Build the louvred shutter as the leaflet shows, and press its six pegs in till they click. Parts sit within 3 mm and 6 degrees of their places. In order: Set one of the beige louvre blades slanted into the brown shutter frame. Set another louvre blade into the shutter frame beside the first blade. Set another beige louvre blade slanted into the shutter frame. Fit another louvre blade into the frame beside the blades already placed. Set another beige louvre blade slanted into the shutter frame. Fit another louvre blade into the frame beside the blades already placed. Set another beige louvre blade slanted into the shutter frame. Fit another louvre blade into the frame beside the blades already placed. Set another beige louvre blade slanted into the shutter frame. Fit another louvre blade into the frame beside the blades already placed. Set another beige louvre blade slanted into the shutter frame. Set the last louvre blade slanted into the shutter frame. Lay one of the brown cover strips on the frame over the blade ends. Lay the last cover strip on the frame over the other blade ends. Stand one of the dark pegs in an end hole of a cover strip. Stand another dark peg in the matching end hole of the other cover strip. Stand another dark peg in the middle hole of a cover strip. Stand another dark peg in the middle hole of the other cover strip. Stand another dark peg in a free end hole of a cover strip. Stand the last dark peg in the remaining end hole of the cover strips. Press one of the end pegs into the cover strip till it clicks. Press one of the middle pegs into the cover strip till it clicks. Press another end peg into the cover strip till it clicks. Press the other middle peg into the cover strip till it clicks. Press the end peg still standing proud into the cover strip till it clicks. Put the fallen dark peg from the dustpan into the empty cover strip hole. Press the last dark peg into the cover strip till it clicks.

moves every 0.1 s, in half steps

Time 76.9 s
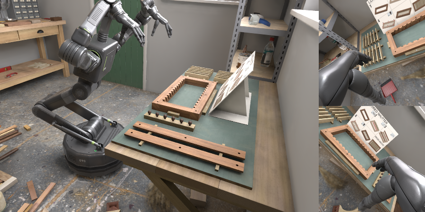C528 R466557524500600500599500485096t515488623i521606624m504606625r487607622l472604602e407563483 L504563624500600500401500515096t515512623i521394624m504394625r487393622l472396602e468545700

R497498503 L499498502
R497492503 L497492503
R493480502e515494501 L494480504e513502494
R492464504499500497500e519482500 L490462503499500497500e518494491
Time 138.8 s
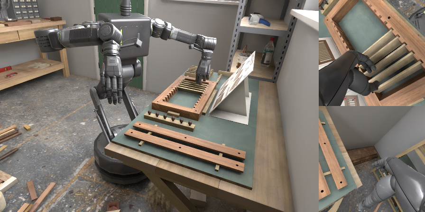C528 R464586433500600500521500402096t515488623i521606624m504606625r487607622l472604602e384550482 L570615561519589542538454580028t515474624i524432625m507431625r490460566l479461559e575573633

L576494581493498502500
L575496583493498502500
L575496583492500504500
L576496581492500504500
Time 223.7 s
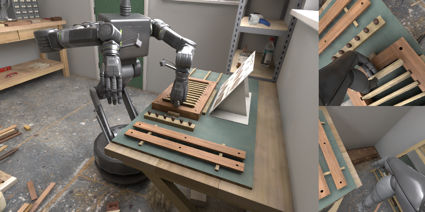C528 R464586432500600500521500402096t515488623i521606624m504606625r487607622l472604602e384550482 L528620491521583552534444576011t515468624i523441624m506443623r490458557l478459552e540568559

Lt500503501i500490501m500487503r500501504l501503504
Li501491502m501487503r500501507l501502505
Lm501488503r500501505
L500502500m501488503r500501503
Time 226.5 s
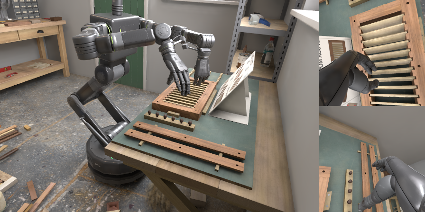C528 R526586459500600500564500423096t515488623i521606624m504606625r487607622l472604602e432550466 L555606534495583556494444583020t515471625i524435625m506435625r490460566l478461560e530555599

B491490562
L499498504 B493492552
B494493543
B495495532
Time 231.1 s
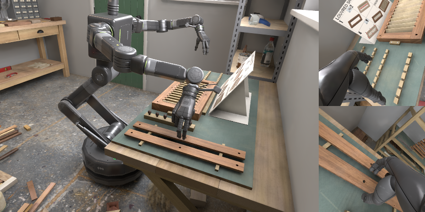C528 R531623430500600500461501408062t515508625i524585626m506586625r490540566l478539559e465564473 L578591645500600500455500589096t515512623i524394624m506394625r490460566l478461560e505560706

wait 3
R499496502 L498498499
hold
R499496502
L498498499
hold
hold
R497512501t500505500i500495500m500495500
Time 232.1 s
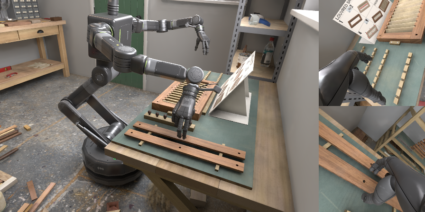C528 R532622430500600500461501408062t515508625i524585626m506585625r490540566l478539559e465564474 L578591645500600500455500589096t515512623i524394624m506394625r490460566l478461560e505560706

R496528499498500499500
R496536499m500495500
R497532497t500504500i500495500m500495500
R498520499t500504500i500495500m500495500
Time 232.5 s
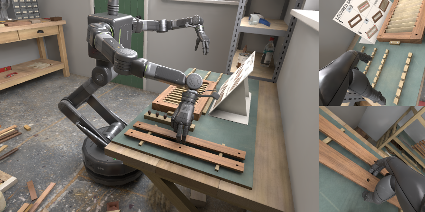C528 R531630430500600500461500408049t515514625i524579626m506578625r490540566l478539559e465567474 L578591645500600500455500589096t515512623i524394624m506394625r490460566l478461560e505560706

Rt500504500i500495500m500495500
Rt500504500i500495500m500495500
Rt500504500i500494500m500495500
Rt500504500i500494500m500495500
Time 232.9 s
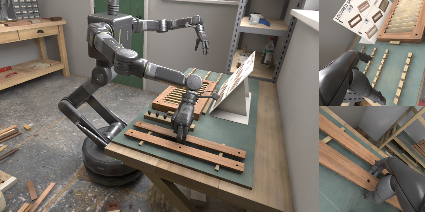C528 R531630430500600500461500408041t515517625i524573626m506573626r490540566l478539559e466567475 L578591645500600500455500589096t515512623i524394624m506394625r490460566l478461560e505560706

Rt500504499i500498499m500499499
Rt500511498i499496499m500497499r500500497l501500499
Rt501518496i499493498m500494497l501500497
Rt501518497m500492498r500500497
R496494501i499490498m499491497r500500497l501500498
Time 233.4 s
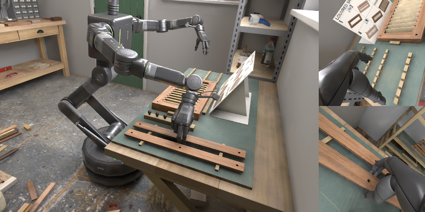C528 R531630430500600500461500408039t515519624i524573625m507573625r490540563l479540557e466567475 L578591645500600500455500589096t515512623i524394624m506394625r490460566l478461560e505560706

R488474498m499491498r500500497l500500498
R477452498500496500500t502517497r500500497l500500498
R461442508500484500500t502518496r500500497l500500498
R449448520500472500500
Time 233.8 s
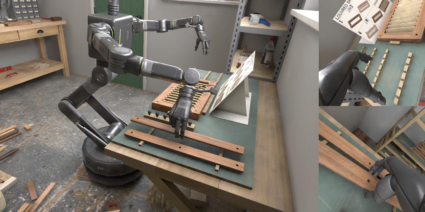C528 R527623430500600499465500406039t516519624i524573625m506572625r490540560l479540554e458564469 L578591645499600500455500589096t515512623i524394624m506394625r490460566l478461560e505560706

R445462530500464500500t501518496r500501497l500501498
R451476536500460500500
R457484540502460501500
R462488542502460501500r499501499l500501499
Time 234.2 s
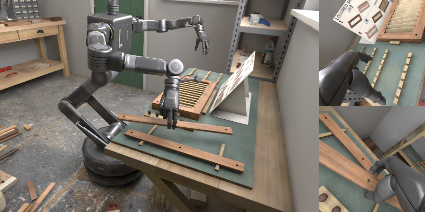C528 R518618436501600499488499401039t516519624i524573625m506573625r491541557l479541552e440560462 L578591645500600500455500589096t515512623i524394624m506394625r490460566l478461560e505560706

R468488544502460501500
R475488548500460500500
R482488551500462500500r500501499l500501499
R489490556500462500500
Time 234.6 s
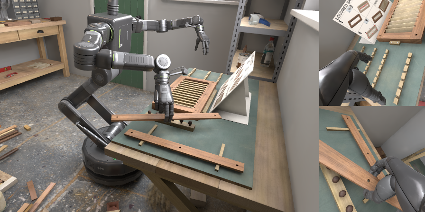C528 R512616445500600499517499401039t515519624i524573625m506573625r490541557l478541552e429558459 L578591645500600500455500589096t515512623i524394624m506394625r490460566l478461560e505560706

R500490561500460500500
R507492564500460500500
R518494570502460501500
R527494575502460501500
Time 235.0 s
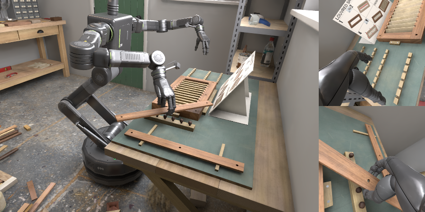C528 R514614460500600499547499412039t515519624i524573625m506573625r490542556l478542551e426558459 L578591645500600500455500589096t515512623i524394624m506394625r490460566l478461560e505560706

R538494581500462500500
R545496583500462500500
R554498589500460500500e556504511
R559498592500462500500e563502513
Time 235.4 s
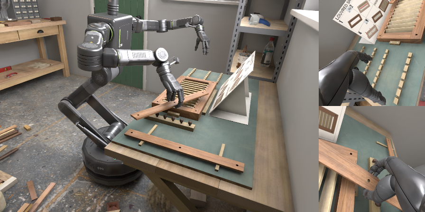C528 R523614477500600499570500428039t515519624i524573625m506573625r490542556l478542551e434559460 L578591645500600500455500589096t515512623i524394624m506394625r490460566l478461560e505560706

R563496592500464500500
R566498591500468500500
R572498586501472498500
R574498585503476499500t500518496r500501500
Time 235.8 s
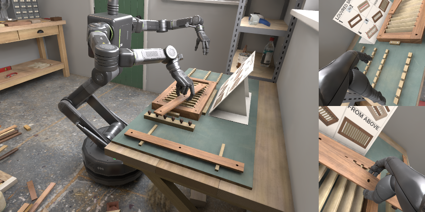C528 R536614494500600499583500445039t515519624i524573625m506573625r490542556l478542551e450561465 L578591645499600500455500589096t515512623i524394624m506394625r490460566l478461560e505560706

R578498580501480498500
R581500577500484500500
R579500570500490500500
R573500563501494498500
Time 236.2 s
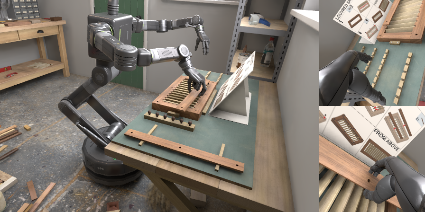C528 R553615510499600500590501456039t514519624i524573625m506573625r490543556l478542551e468563476 L578591645500600500455500589096t515512623i524394624m506394625r490460566l478461560e505560706

R569498558501494498500
R566500555
R549512540501496498500
R531524526
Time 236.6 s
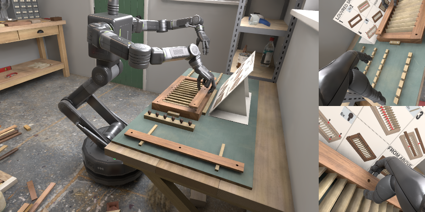C528 R568616523500600500592500460039t514519624i524573625m506573625r490543556l478542551e480564487 L578591645500600500455500589096t515512623i524394624m506394625r490460566l478461560e505560706

R512518508
R501504503
hold
hold
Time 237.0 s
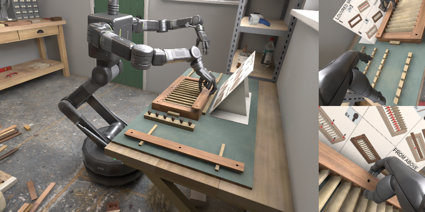C528 R570619525500600500592500461039t514519624i524573625m506573625r490543556l478542551e481565489 L578591645500600500455500589096t515512623i524394624m506394625r490460566l478461560e505560706

hold
hold
R499498497
R498498495
hold
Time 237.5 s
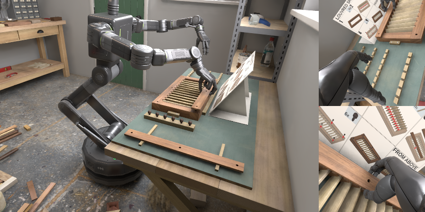C528 R570619524500600500592500460039t514519624i524573625m506573625r490543556l478542551e481565489 L578591645499600500455500589096t515512623i524394624m506394625r490460566l478461560e505560706

hold
hold
R498502499
R499508497500502500500
R497510497t502518496
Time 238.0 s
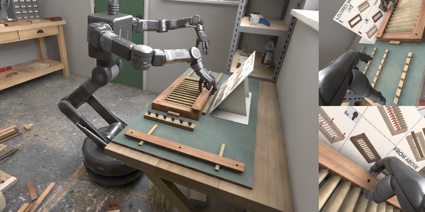C528 R570620524500600500592500460039t514519624i524573625m506573625r490543556l478542551e481565489 L578591645500600500455500589096t515512623i524394624m506394625r490460566l478461560e505560706

R496510499
R496510499
R498508499
R498504499
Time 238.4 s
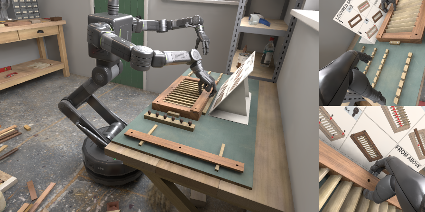C528 R570622524500600500591500460039t515519624i524573625m506573625r490543556l478542551e481567489 L578591645500600500455500589096t515512623i524394624m506394625r490460566l478461560e505560706

hold
hold
R496500499
hold
R496500499500498500500
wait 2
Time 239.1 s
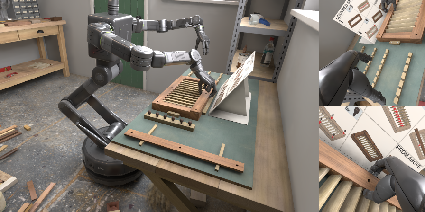C528 R570622524500600500592500460039t515519624i523573625m506573625r490543556l478542551e481567489 L578591645500600500455500589096t515512623i524394624m506394625r490460566l478461560e505560706

R496502499t501513498i499493499m500493498
Rt500504500i500498500m500498500
Rt500499500i500501500m500501500
Rt500499500i500501500m500501500
Rt500498500i500502500m500502500
Rt500498500i500502500m500502500
Rt500495500i500506500m500506500r500499501l500499501
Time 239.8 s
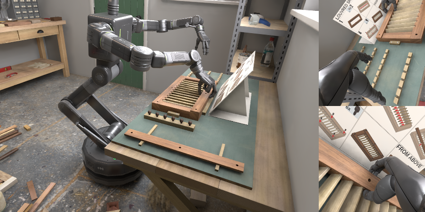C528 R570623524500600500592500460044t515516624i524576626m506576626r490543556l478542551e481567489 L578592645499600500455500589096t515512623i524394624m506394625r490460566l478461560e505560706

Rt500491500i500510500m500510500r500500503l501498504
Rt500493500i500508500r500499504l500499503
Rr500498507l501498505
Rl500500503
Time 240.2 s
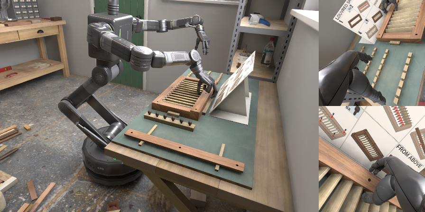C528 R570623524500600500592500460061t515509624i524585626m506585626r490541561l478540555e481567489 L578591645500600500455500589096t515512623i524394624m506394625r490460566l478461560e505560706

Rr500499505l500500503
Rr500500502l500500502
Rr500500502
R496492499
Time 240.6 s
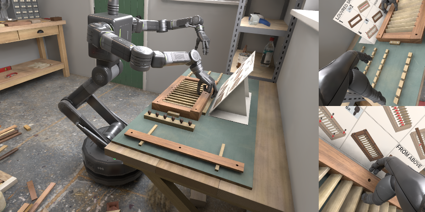C528 R570623524500600500592500460062t515508624i524585626m506586626r490540566l478540558e481567489 L578591645500600500455500589096t515512623i524394624m506394625r490460566l478461560e505560706

R496474499l500500501
R496452494
R483438477500508500500
R463438453500518500500l501499501
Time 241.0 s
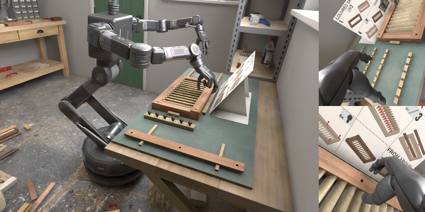C528 R568613521500600500590500457062t515508624i524585626m506586626r490540566l478540559e480563487 L578592645499600500455500589096t515512623i524394624m506394625r490460566l478461560e505560706

R446456430500526500500
R434478416502532501500
R430490408502536501500
R431492406500536500500
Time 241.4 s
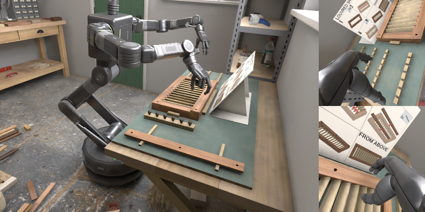C528 R555609504501600500578500437062t515508624i524585626m506586626r490540566l479539560e470560477 L578591645500600500455500589096t515512623i524394624m506394625r490460566l478461560e505560706

R430492408499534502500
R431492411499534502500
R433494407500536500500
R438496404500538500500
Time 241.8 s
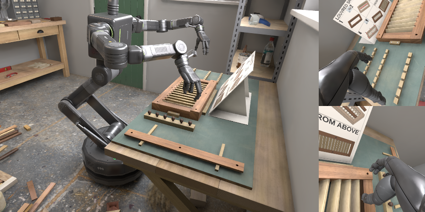C528 R541608485501600500560500420062t515508624i524585626m506586626r490540566l479539560e457559468 L578591645500600500455500589096t515512623i524394624m506394625r490460566l478461560e505560706

R445498403499538502500
R455498404499538502500
R463500405500540500500
R470502403500540500500
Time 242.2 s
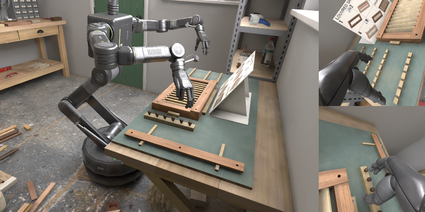C528 R532608465500600500535500406062t515508624i524585626m506586626r490540566l479539560e448559464 L578591645500600500455500589096t515512623i524394624m506394625r490460566l478461560e505560706

R476506405500538500500
R482506405500538500500
R486508406498540499500
R492508408497540501500
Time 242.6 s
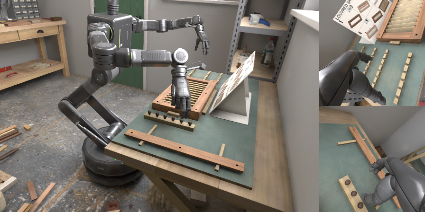C528 R529610445500600500508500400062t515508624i524585626m506586626r490540566l479539560e447559464 L578591645500600500455500589096t515512623i524394624m506394625r490460566l478461560e505560706

R494510409499538502500
R494510409500538500500
R493508411498538499500
R493510411498538499500
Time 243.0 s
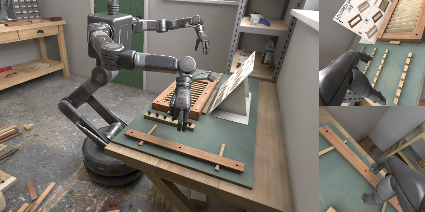C528 R528612428500600501483501401062t515508624i524585626m506586626r490540566l479539560e454560467 L578591645500600500455500589096t515512623i524394624m506394625r490460566l478461560e505560706

R493516421498534499500
R496526431498530499500
R497534448498522499500
R497542472498512499500
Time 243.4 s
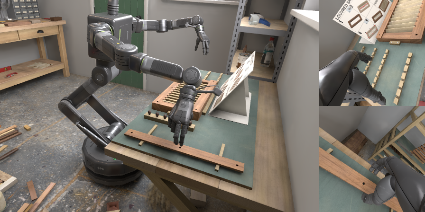C528 R527619412500600501461501408062t515508624i524585626m506586626r490540566l479539560e466562474 L578591645500600500455500589096t515512623i524394624m506394625r490460566l478461560e505560706

R499536491
R498518499
hold
R497498501
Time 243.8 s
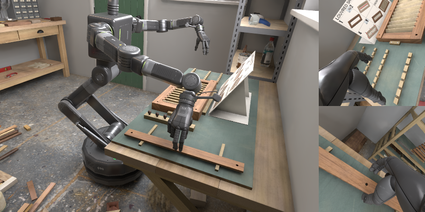C528 R527622412500600500461500408062t515508624i524585626m506586626r490540566l479539560e469564477 L578591645500600500455500589096t515512623i524394624m506394625r490460566l478461560e505560706

hold
R499498502
hold
R499504502t500505500i500496500m500495500
R499518502
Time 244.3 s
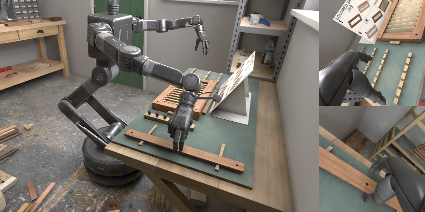C528 R527624412500600500461500408058t515510624i524583626m506583626r490540566l479539560e469564477 L578591645500600500455500589096t515512623i524394624m506394625r490460566l478461560e505560706

R499530502t500505500i500496500m500495500
R498532499t500504500i500495500m500495500
R498526499t500504500i500495500m500495500
R497512501500502500500t500504500i500495500m500494500
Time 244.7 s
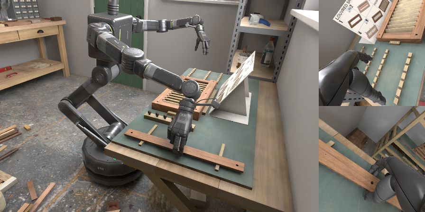C528 R527630412500600500461500408046t515516624i524577626m506577626r490540566l479539560e472567480 L578591645500600500455500589096t515512623i524394624m506394625r490460566l478461560e505560706

Rt500504500i500495500m500494500
Rt500504500i500494500m500494500
Rt500499500i500494500m500500499
Rt500502500i500499500m500498499
Rt501510499i500497499m500495499r500500498l500500499
